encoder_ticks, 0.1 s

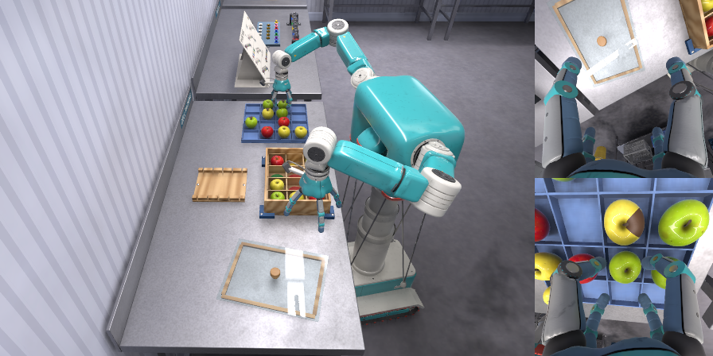R joints 53 108 -60 113 -71 73 -15, 348 -492 85, 0 10 -100, -84 -54 -5, 63, tips 0 -38 123, 39 0 123, 0 38 123, -38 0 123. L joints 109 79 -82 85 -67 105 -58, 467 386 296, 0 0 -100, 0 -100 0, 126, tips 0 73 123, 73 0 123, 0 -73 123, -73 0 123. Torso joints 393. Base. Camera 730 1081 1067, -14 -73 -67, -98 20 0
2652,3278,1361,3329,1237,2877,1877,63,0,-38,123,39,0,123,0,38,123,-38,0,123,3292,2947,1114,3018,1281,3242,1383,126,0,73,123,73,0,123,0,-73,123,-73,0,123,393,0,0,2048

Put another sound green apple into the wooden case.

2639,3270,1354,3332,1223,2857,1882,64,0,-39,123,39,0,123,0,39,123,-38,0,123,3292,2946,1114,3017,1281,3242,1383,126,0,73,123,73,0,123,0,-73,123,-73,0,123,393,0,0,2048
